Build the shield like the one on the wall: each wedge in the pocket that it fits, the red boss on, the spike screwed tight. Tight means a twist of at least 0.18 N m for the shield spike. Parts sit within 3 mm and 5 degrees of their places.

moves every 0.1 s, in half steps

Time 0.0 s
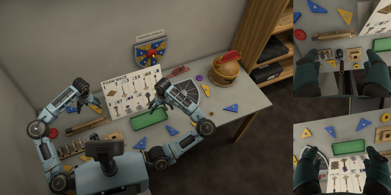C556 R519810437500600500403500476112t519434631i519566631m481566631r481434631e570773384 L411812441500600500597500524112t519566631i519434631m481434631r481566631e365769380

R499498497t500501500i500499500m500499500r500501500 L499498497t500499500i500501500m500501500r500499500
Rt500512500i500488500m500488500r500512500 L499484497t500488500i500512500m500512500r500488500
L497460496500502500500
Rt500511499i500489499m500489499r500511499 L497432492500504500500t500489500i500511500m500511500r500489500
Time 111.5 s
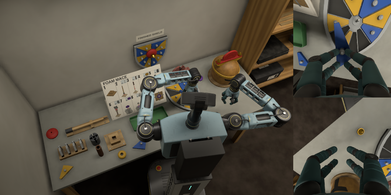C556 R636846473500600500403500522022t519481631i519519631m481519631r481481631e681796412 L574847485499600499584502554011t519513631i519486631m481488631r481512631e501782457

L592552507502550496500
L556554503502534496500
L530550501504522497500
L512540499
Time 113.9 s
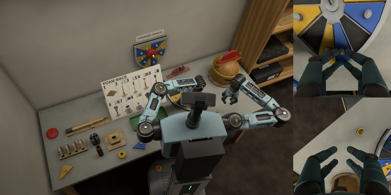C556 R636846473500600500403500522022t519481631i519519631m481519631r481481631e681796412 L583867485500600500594501535011t519513631i519486631m481488631r481512631e515794455

L499520497
L498514499
L498510499
hold
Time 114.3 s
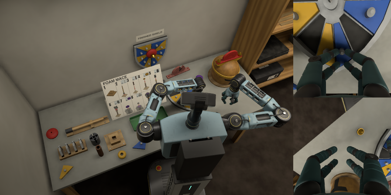C556 R636846473500600500403500522022t519481631i519519631m481519631r481481631e681796412 L583870486500600500594500535011t519513631i519486631m481488631r481512631e515796455

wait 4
Lt500499500i500501500
Lt500501500i500499500m500499500r500501500
Lt500504500i500496500m500496500r500504500
Lt500505500i500495500m500495500r500505500
Li500497500m500495500
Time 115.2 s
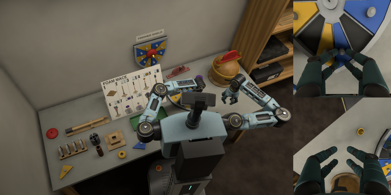C556 R636846473500600500403500522022t519481631i519519631m481519631r481481631e681796412 L583870485500600500594500535017t519516631i519483631m481485631r481515631e515796455

Li500498500r500503500
Lt500501500
L499494497m500499500r500502500
L497470496500496500500
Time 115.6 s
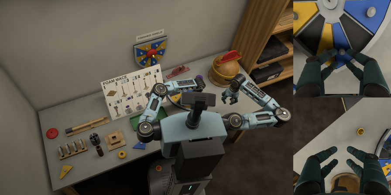C556 R636846473500600500403500522022t519481631i519519631m481519631r481481631e681796412 L583870485500600500594500535021t519519631i519481631m481482631r481518631e515796455

L495440497500490500500
L485400499500478500500
L469370500500468500500
L437356501500460500500
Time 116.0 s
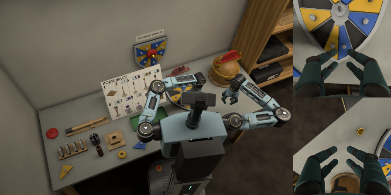C556 R636846473500600500403500522022t519481631i519519631m481519631r481481631e681796412 L580855486500600500589500546022t519519631i519481631m481482631r481519631e512789456

L407360499498456499500
L371386495498454499500
L346416487498452499500
L329450477499450502500
